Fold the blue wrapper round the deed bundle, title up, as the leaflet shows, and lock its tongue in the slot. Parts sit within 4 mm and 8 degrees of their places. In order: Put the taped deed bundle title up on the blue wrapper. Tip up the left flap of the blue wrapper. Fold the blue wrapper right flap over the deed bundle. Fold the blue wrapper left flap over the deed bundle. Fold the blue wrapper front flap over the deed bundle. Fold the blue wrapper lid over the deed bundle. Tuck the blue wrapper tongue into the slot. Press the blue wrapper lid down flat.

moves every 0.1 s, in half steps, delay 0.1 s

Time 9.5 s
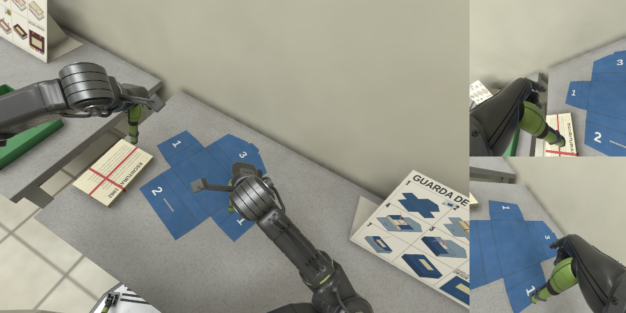C556 R514645319497600500515501599070t515489623i515604624m506544574r490540567l479539560e565626256 L450622351501600500486500401068t515510624i516397624m506456574r490460566l479461559e372605311

R365512525503520515500t500503501i500497501 L377552523496518482500t500497501i500502501m500500499
R379516520504520514500t500501500i500499500e437484593 L392552518495518484500t500503499i500497499m500500502r500500501l500500501
R393520516504520514500t500502501i500498501 L406550512496518486500t500503499m500500503
R400522515504518514500 L415550510498516487500
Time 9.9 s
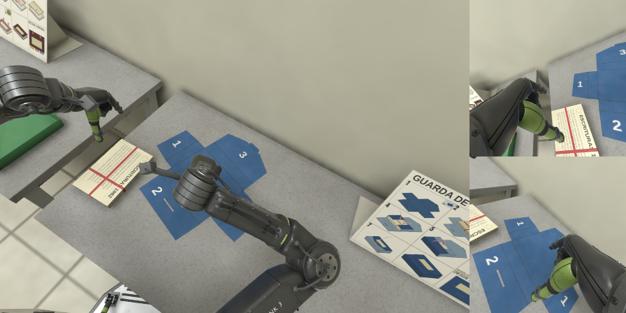C556 R485648325487599504530500595066t515491624i515602625m506544574r490540566l478539560e551623277 L426634355514599496472500404063t515507625i516400626m506456573r490460565l479461559e346620306

R404526515504516514500 L421552511497514489500t500499500i500498499
R412528515505514512500t500501500i500499500 L430552511496512491500
R420532513504512509500t500501500i500499500e436506549 L437554511496510491500t500498500
R431534512505512507500t500504501i500496501r500500499e442498539 L446554507498510492500t500496501i500498500
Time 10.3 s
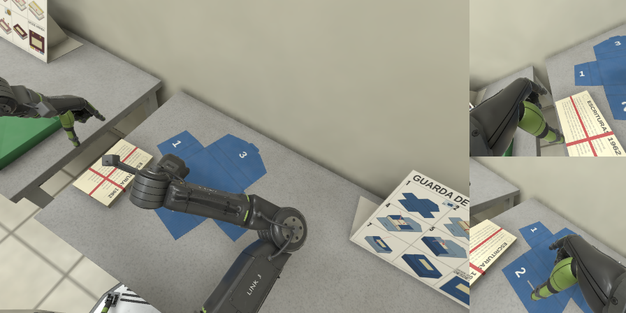C556 R465654329479597509541500591064t515493624i515600625m506544574r490540566l478539560e536625291 L410646358521597492462500407062t515507624i516403626m506456574r490460566l479461559e332631298

R440534510503510506500t500501500i500498500 L454554504497508494500t500492502i500503501m500500498r500500498l500500499
R449534510503508506500t500503501i500496501 L464552503497506496500t500497500i500498499m500500499r499500500l501500500
R456538510502506505500t500507501i500493501m500500498r500500498l500501498 L473554503499506497500t500493501i500504501m500500498r500500499l500500499
R466538508503504504500t500502500i500498500m501500500r499500500l501500500 L483554502499504497500t499502499i499497499m500500501r500500501l500500501
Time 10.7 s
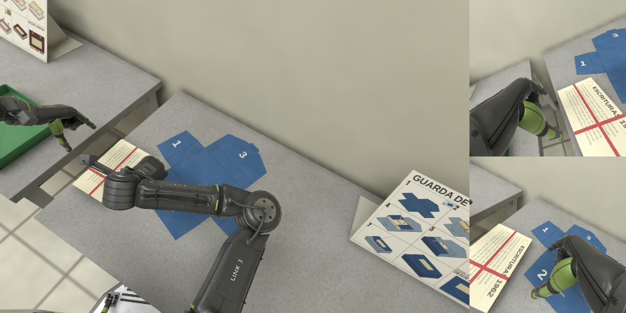C556 R453661331476596513547500588061t515495625i515597626m506544574r490540566l478539560e527626296 L401656359525596488458500409056t516501626i516404627m506456573r490460565l479461559e327636293

R474540506t500507501i500493501m500500498r500500499l501500499 L488554500t500494500i500506501m500500499r500500499l500500499
R481544505501502503500t500499500i500501500m500500501r500500501l500500501 L497554496t500503499i500499499m500500501r500500501l500500501
R488550505t500507501i500493501m500500499r500500499l500500499 L507554495500500500500i500497498m500500501
R495538502t500498499i500502499m500500501r500500501l500500501e496514503 L509540496
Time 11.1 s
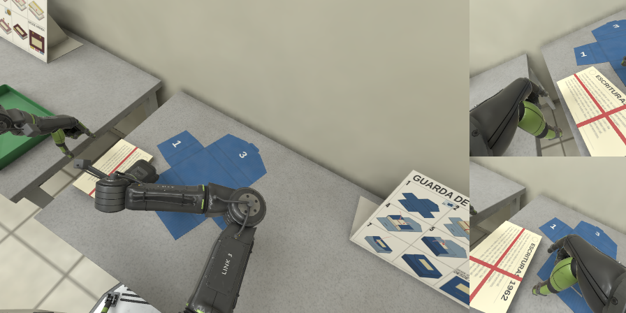C556 R446672334475596514549500587052t515500626i515592627m506544573r490540565l479539559e521634299 L398670359526596487456500410051t515499625i516409628m506456573r490460565l478461559e324642289

R498516499t500506500i500494500m500500499r500500499l500500499e497502501
Rt500513500i500487500m500500497r500500497l501500497 L502500497i500495498
Rt500495499i500505499m500500501r500500501l500500501 Li500495498
Ri500511498 Lt500495500i500497499
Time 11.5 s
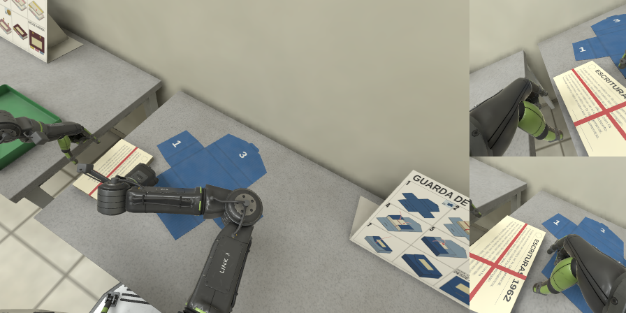C556 R445676334474596514549500587038t515509626i515582627m506544571r490540563l479539557e521634299 L399674359526596487456500410055t515502625i515407627m506456574r490460566l478461560e324643289

Rr500500502l500500502 Lt500486501i500506501m500500497r500500497l501499498
R503498499i500505499r500500501 Lt500501500i500495498m501500500r500500501l501500500
R505498498 L504494497m500500501r500500501
hold
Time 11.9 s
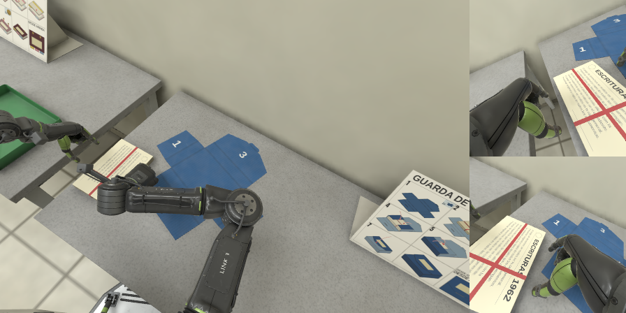C556 R445676334474596514549500587057t516498625i515596625m506544574r490540566l479539559e521634299 L399674359526596487456500410048t515496625i515410628m506456573r490460565l479461559e324643289

R504498497 Li500494498
L502498497
Lt500499500i500494499
Lt500490501i500502500m500500498r500500498l500500499
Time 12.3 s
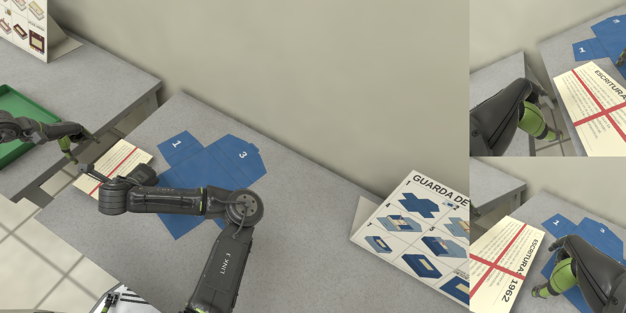C556 R446676334474596514549500587057t516497625i515596625m506544574r490540566l479539559e521634299 L399674358526596487456500410055t515501625i515406627m506456575r490460566l479461560e324643289

Lt500480501i500513502m500500497r500500497l500500497
Lt500503500i500496499m501500500r500500501l499500500
R500502500 L505504496t500510499i500492498m500500502r500500502l500500501
R495518509 L513528489i500493497m500500502r500500502
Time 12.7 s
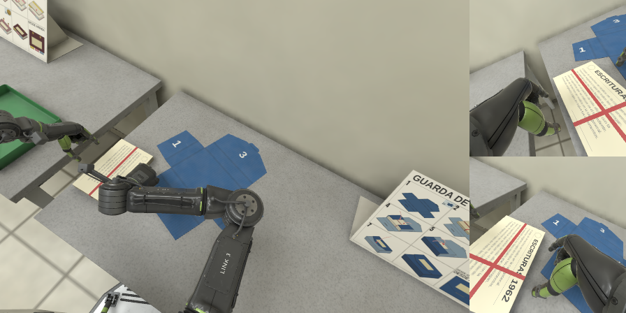C556 R446676334474596514549500587057t516497625i515596625m506544574r490540566l479539559e521634299 L399674358526596487456500410051t515497626i515405627m507456574r490460566l478461559e324644289

R489532515 L520546484
R483534514 L523542483
R481524510 L524526486
R478512511 L527512485
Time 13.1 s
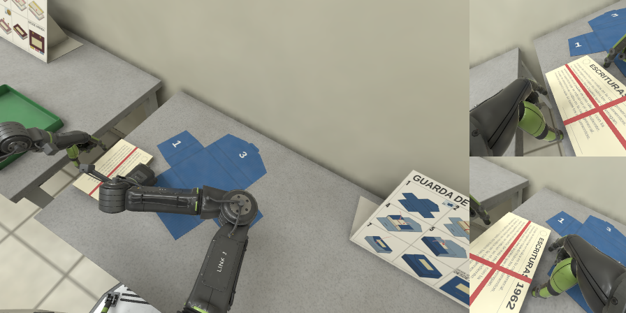C556 R442683338475596514549500587057t516497625i515596625m506544574r490540566l479539559e518638300 L404683355526596487456500410057t515502625i515405625m506456574r490460566l479461559e324647289

R476502510 L529500484
R475498511t501501500 L529496484
R474498510t505501500 L528498483
Rt509501501i504500501 L524500486t510500501
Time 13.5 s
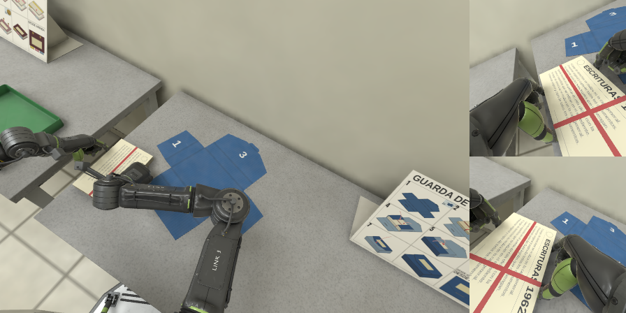C556 R439684340476596514550500586058t506497623i511596624m506544574r490540566l479539559e513639301 L407683354525596488457500410057t506502624i511404624m506456574r490460566l479461559e325647290

Rt513501501i505499501 Lt513500501i505500501
Rt516500502i506498502 Lt515500501
Rt518501502 Lt517500501i506501502
R484496505t520501502i507498502 L524496486t519500501i507501502
R482488504t520501501i508498501 L524488486t520500501
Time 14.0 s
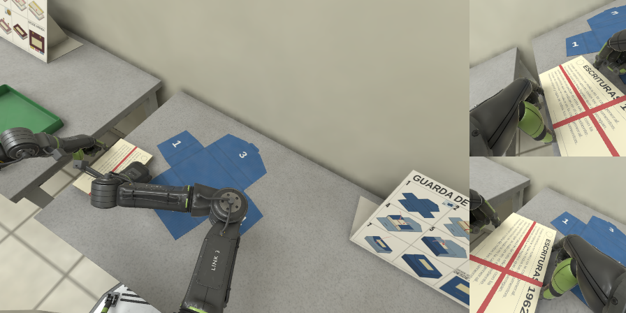C556 R439684340476596514551500586057t505498624i511597625m506544574r490540566l479539559e513639302 L406683354525596488458500409057t506502623i511403625m506456574r490460566l479461559e325647290

R486476504t512503502i505496502r500500499 L528476486t522501500i508501501
R495458502t510508502i504491502m500500497r500500497l500500498e504476500 L537460486t515499501i506501501
R506450501504496505500t510511502i504487502l501500497 L548454483t510494502i504506502m500500498r500500498l500500499
R515460502504492505500t511512502i504484502m500500497r500500497 L556464481499500497500t508495502m500500497r500500497l501500497
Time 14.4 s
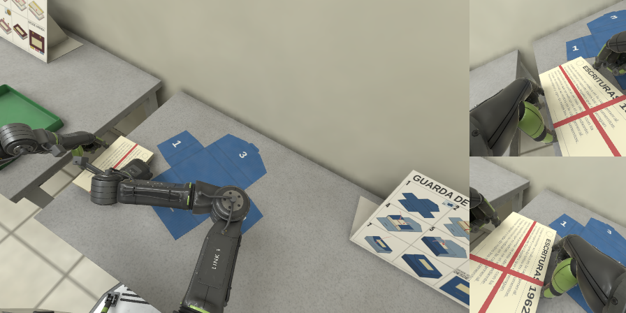C556 R441678340476596514551500586055t504501624i511598625m506544572r490540564l479539558e515635301 L409677354525596488458500409056t507500623i511403625m506456574r490460566l479461559e327645292

R525474505503486504500m500500497r500500497l501501497 L563480478497496496500t508497501i504505501m500500497
R535480511503476504500t510507502i504487502m500500497r500500497 L568488476497488496500t510496501i504506501m500500497r500500497l501500497
R544482515505468503500t510503501i504490501m500500497r500500497l500500498 L577488472497482496500t510492502i504510502m500500497r500500497l500500498e538494535
R554484518505460503500t510499501i504493501m500500497r500500497l500500498 L586488468497474496500t511494502i504508502m500500497r500500497l500500498
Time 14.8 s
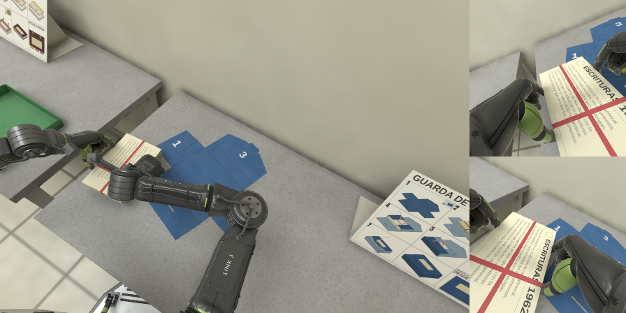C556 R450676342475596511543501590049t505506624i511596625m506544569r490540561l479540555e524634298 L417675353526596491468500405055t504500623i511403625m506456570r490460562l479461556e330644296

R559484521504452505500t510498501i504495501m500500497r500501498e584498448 L596490464500468496500t511497502i504506502m500500497r500500497l500499498
R567486524504446505500t510497501i504496502l500501499e584500439 L606492461500460496500t511500501i504505501m500500497r500499498
R557486520504448505500t511496501i504497502m500500501r499501501l500501501e567502446 L601492462500462496500i504504501m500500499r499498499l500499500
R524488511503466504500i504497501m500500503r500501502l500500502 L570492473500482496500m500500501r499499501
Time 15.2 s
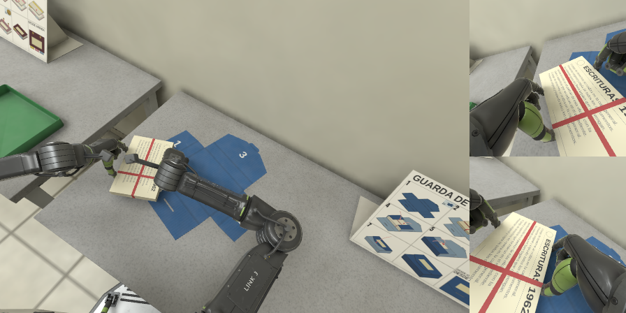C556 R470675347473596502511501599050t504505624i511597625m506544566r490541559l479540553e546634283 L434674347528596501502500400054t504499623i511403625m506456566r490459559l479460554e347643307

R489490499i504496501m500500504r500500503l500499503 L536492485500500496500t511501501i504503501m500500502r500500502l500500502
R470490492503490504500t511500501i504493501m500500502l501499501 L518492492m500500503r500500502
Ri504494501m500500499r500500499l501500499 Lt511502501r500500502l500501502
Rt511499501i504495501 Li504503501m500500503r500500502
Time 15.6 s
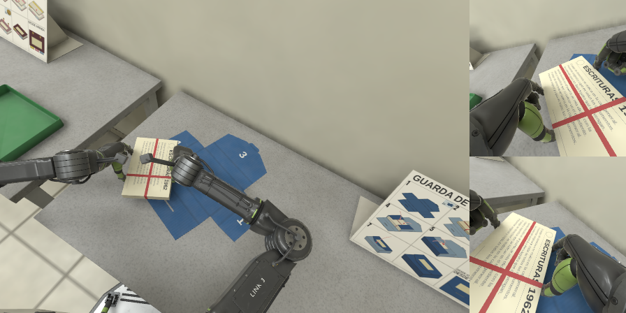C556 R471675348473596501507501600050t504504624i511596625m506544569r490541561l479540555e548634282 L436674346528596502505500400054t504499623i511402624m506456569r490459562l478460556e349643309

R485492494502488505500t511497501i504497501m500500499r500500499l500501500 L534494489500504496500t511502501l501500502
R512492500502476505500t511496501m500500501r500500501l500500501 L563494482500490496500t511503501m500500502r500500502
R536492506503464504500i504498501m500500502r500500502l500500502 L590494474500480496500
R545492509503460504500t511495501m500500503r500500502 L601494471499476497500m500500501
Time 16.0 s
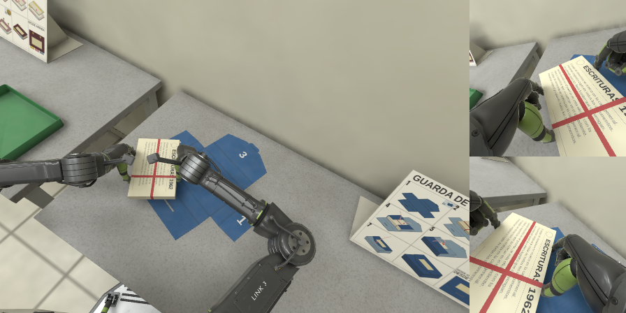C556 R479675350473596498496501600051t503504624i511596625m506544569r490541561l479540555e552635278 L443674344528596505517500401055t504499623i511402624m506456572r490459564l479460558e359643313

R542492507502460505500r500500502l500499502 L600494473500476496500l500501501
R536492506502462505500m500500502 L596494476500478496500m500500501e611472518
R531494506503462504500i504499501m500500502r500500502 L592492478500478496500e606454511
R526494503503464504500l500500501 L589492481500480496500r500500501e603446505
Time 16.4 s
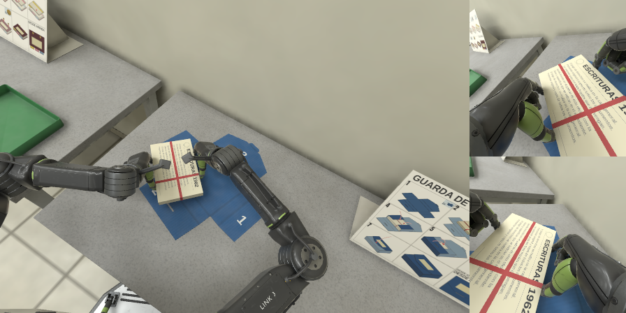C556 R492675353474596492476501597051t503504624i511596625m506544571r490541563l479539557e556636273 L458674341525596510536500407054t504498623i511402624m506456573r490459564l479461558e377640316

R524496502500466504500t512495501e500508500 L586494481501480494500e599448495
R522496501500466504500 L584494485501482494500e599450486
R519496499501466503500t512496501i504498501 L581494486500482496500e594454479
R515498497501466503500t512499501i504496501m500500499 L578494488502482497500e595466473
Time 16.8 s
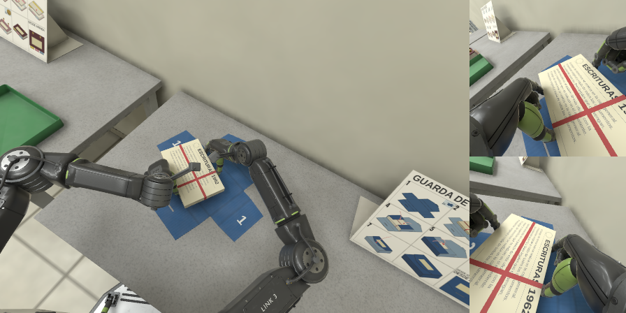C556 R505675356476596487454500589051t503503624i511595625m506544572r490541564l478539558e556638272 L475675337522596515556500417055t504498623i511401624m506456573r490459565l479461559e402627315

R514504496498468503500t512500501i504495501m500500498r500500498l501500498 L574500491503484495500
R513516498498470503500m500500497r500500497 L570512493501484494500
R506524494498474503500t512498501i504497501 L560522495500488496500
R491516491498482503500t512498501i504498501l500501499 L539512499502496497500
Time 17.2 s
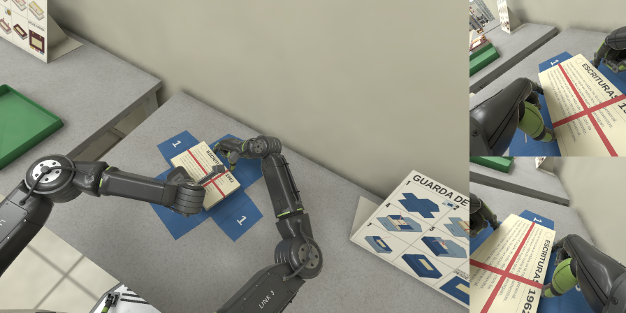C556 R512678358478596484442500581051t503503624i511595625m506544570r490541562l479539556e554639274 L486678335520596518567500426055t505498623i511401624m506456573r490459565l479461559e415627310

Rt512497501i504499501
Rm500500501r500500501l500500501
Rm500500502
R472496484t513496501i504500500r500500502 L510494508503508495500
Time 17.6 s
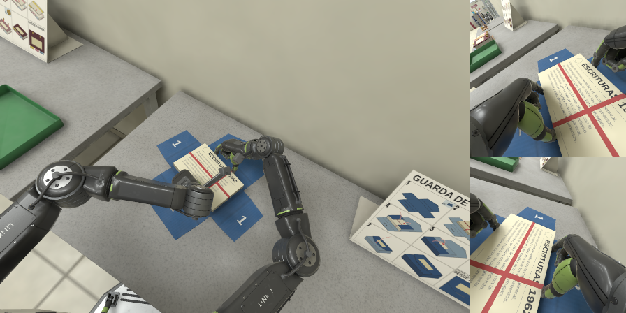C556 R514679358478596483439500579051t502503623i511595625m506544570r491541562l479540557e553641275 L488679334519596519569500428055t505499624i511401624m506456573r490459565l479461559e420629308

R471498482498496503500m500500502l500500501 L505494507503510495500
R470500481l500500501 L503498506503512495500
R471508482498496503500i504500501r500500501l500500501 L505504507
R472514484m500500501 L508510507
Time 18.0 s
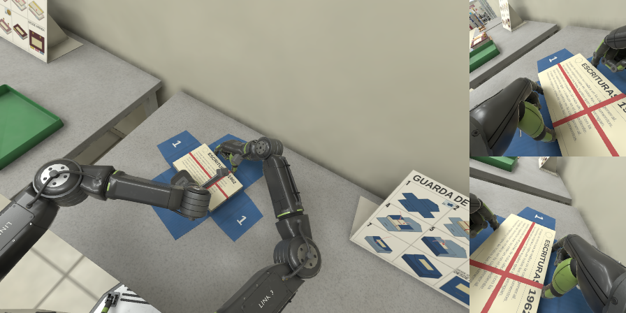C556 R513680357478596484441500581052t502503623i511595625m506544572r491541564l479539558e554641274 L487680334520596519568500426055t505499624i511400624m506456573r490459565l479461559e419629309

R474514485 L510508506
R475506488 L510504506
R480500491l500500501 L507500504
R485498494r500499501 L503498502
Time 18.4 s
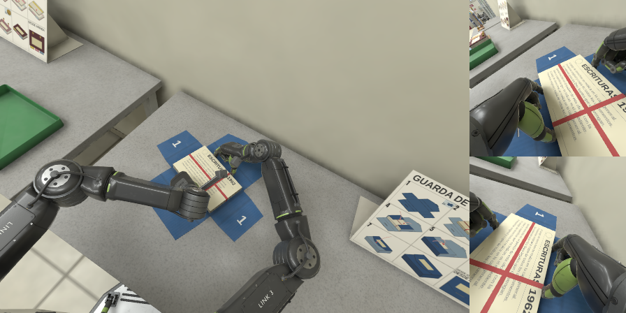C556 R513683357478596483441500581052t503502623i511595625m506544573r491541564l479539558e554642274 L487682334521596519567500426056t506499623i511400624m506456573r490459565l479461559e418630309

R491496495 L500498500
R495496497 L498496499
hold
hold
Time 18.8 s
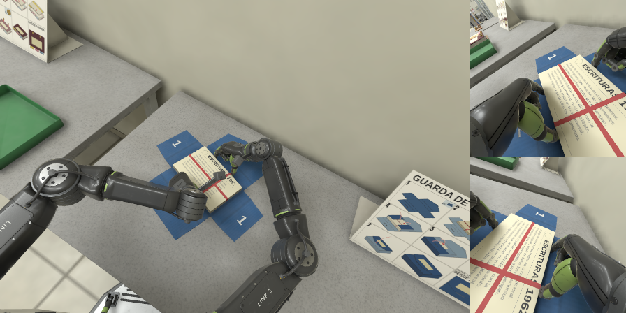C556 R514683358478596483439500579053t507501624i513594625m506544573r491540565l478539559e553642275 L486682333522596519566500425056t509501624i511402624m506456573r490459565l479461559e417630310

R495494497499498502500 L498496499
R500494500 L496494495
R502492501 L494494494
R506492501 L492492493i502502501
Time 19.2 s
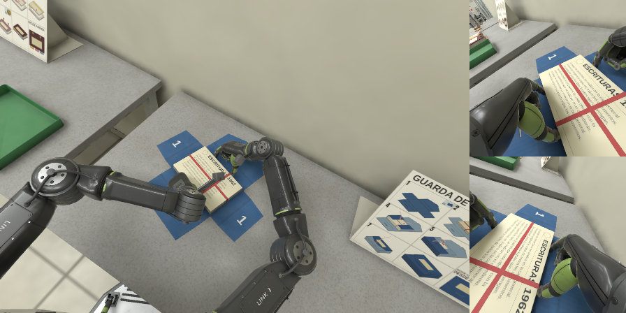C556 R515683359477596482438500579054t511500624i515595626m506544573r491540565l478539559e553642276 L485682333522596519565500424056t512501624i514404625m506456573r490459565l479461559e416630310

R512486507t504498500i500501500m500500501 L488486489
R514482508t502499500 L483482486499500502500m500500501l500500501
R511480497504504497500m500500501r499500501 L473480494496506507500r500500501
R508480482506506497500t500502500i500497500l501500501 L467480507489514515500t500497500i500503500m500500501
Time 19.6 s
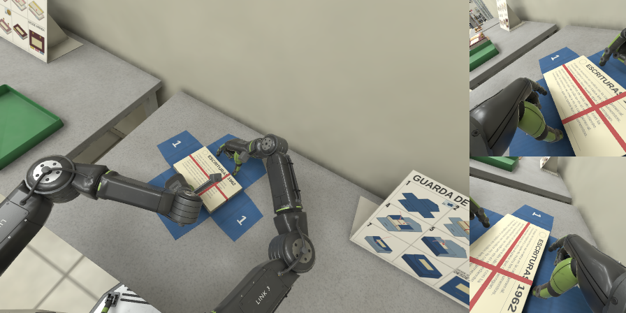C556 R517680360477596482439500579056t515499624i515596626m506544574r491540565l478539559e552642277 L483680331522596518565500424056t515502624i515405626m506456573r490459565l479461559e414629311

R512480461510512494500t500506501i500495501l501500500 L454480520483524523500t500494501i500504501
R517480445511516492500t500504500i500497500 L447480530481534526500t500496500i500503500
R518480435513520489500t500503500i500497500 L441482536485538526500i500499500
R514480430515524490500t500502498i500499499 L443488541491540520500t500491500i500507500m500500499r500500499l500499499
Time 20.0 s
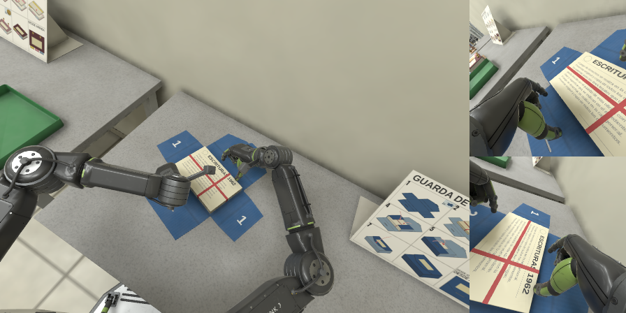C556 R521677351481598492447497585049t515503625i515591626m506544574r490540566l479539559e560640266 L473676335507600504548500412049t515497625i515409626m506456574r490459566l479461560e406624313

R512484429513526489500t500503495i500498497 L451494551494542510500t500500499i500502499m500500501r500501500l501500500
R507486433511526488500t500504493i500497495 L461496561496544503500t500497495i500504495
R497490443509526489500t500504493i500495492 L474502572494548499500t500499493i500502493m500500501
R486494456505528491500t500505499i500494498 L482506582492550498500t500498493i500503492
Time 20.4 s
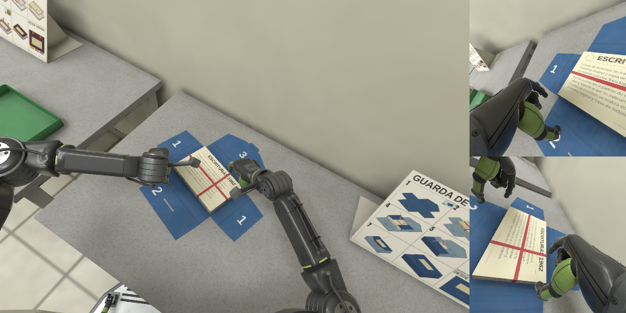C556 R523674336491599506466491594042t515508618i515586621m506544574r490540566l479539559e569637244 L463676349500600497513497401042t515492620i515414622m506456575r490460566l479461560e389622316

R472500473500530491500t501513499i501486497m500500498r500501498l500500498e504488493 L488508592491550500500t500496492i500503492
R457504487497532494500t500504494i500497493m500500501r501500500l500500501 L491508594491544500500t500496497i500503500m500500499
R444510498491536495500t500501491m500500501r500500501 L487510589494534499500t500488497i501511499m500500497r500499498l500499498
R439518503489538496500i500504493r500500501 L483514580496520500500t501495493i501504493m500500499r500499500l500499500
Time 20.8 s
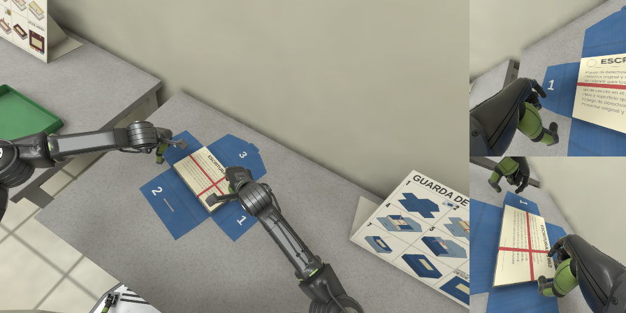C556 R516675333498600505490495599031t515515612i515579613m506543574r490540566l479539559e568636248 L460678369498599490481489402033t515486614i515419617m506456574r490460566l479461559e387626317

R447520505490530497500t501501494i501498494 L479528571498492499500t501498493i500501493m500500501
R461522504494522499500t500501500i500499500 L477540558501470498500i500498493r500500501l500500501
R479524500t500506499i500494499m500500498r500500498l500500498 L485538531502474501500t500502501i500500499m500500501
R492526498498504499500t500502499i500498499m500500499r501500500l500500499 L496528507500488500500t500496500i501506498m500500498r500500498l500500499
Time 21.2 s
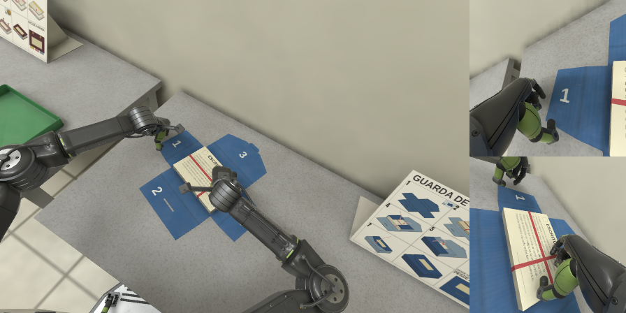C556 R508681334500600501507500600029t516516609i516578610m506544574r490540566l479539560e564638259 L456685382499599488492488401030t516484608i516422609m506456574r490459566l479460559e393631316

R499524497t500503499i500496498r500500499 L501514498t500499500i500501500m500500499r500501500l500501500
R498520499t501509497i501492496m500500497r500500498l500500498 L499504497t500494498i500504499m500500498r500500498l500500498
R498520499t501499500i500502500m500500501r499500501l500500501 Lt500501498i500498499m500500501r500500501l500500501
hold
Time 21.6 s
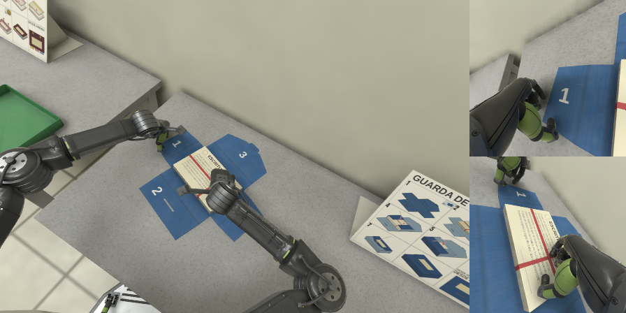C556 R507683333500600501507499600022t515520606i517571607m506544572r490540564l478539558e564639259 L456687381499599489493488401024t516480607i516426608m506456573r490460565l479461558e393632316

Rt501496501i499506501r500500502
Rt502497501
Rt502497501
Ri500502501
Rt502497501 L497500501
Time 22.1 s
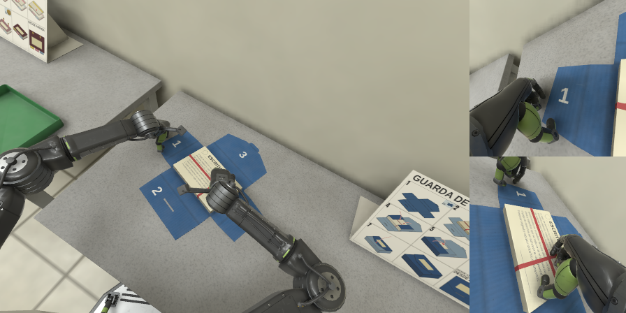C556 R508683334500600500507500600027t515518606i516576607m506544574r490540566l478539560e564639259 L457687381499599488493488401028t516482606i516423607m506456574r490460566l478461560e394632316

L495500502
hold
hold
Rt503497501
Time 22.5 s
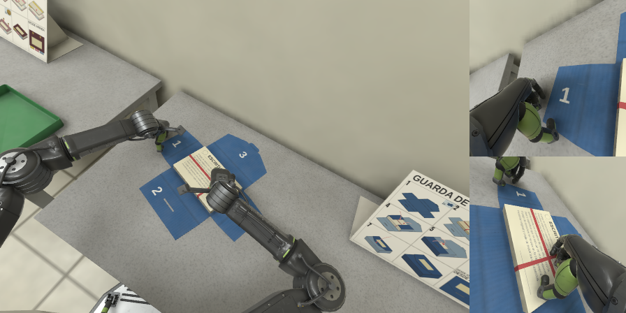C556 R508683334500600500507500600027t515518606i516577607m506544574r490540566l478539560e564639259 L456687381499599488493488401028t516482606i516423607m506456574r490460566l478461560e393632316

Ri499502501
L500500500
L503506499
Rt503497501 L504508497
L501506498
L499506497500500500500
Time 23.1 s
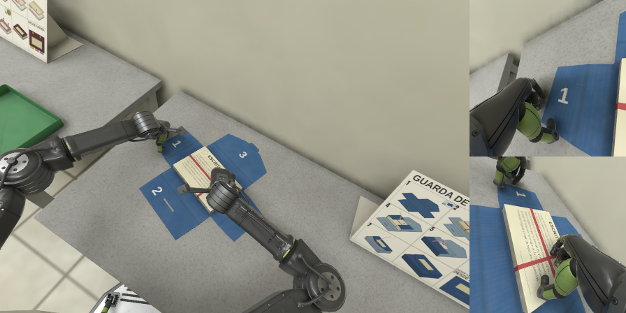C556 R508682334500600501507499600028t516517606i516577608m506544574r490540566l478539560e564639259 L457688381499599489493489401027t516482606i516424607m506456574r490460566l478461560e394633316

L498504499i500500501
Rt504497501 L500502496
L502502492i500500502
L502504488
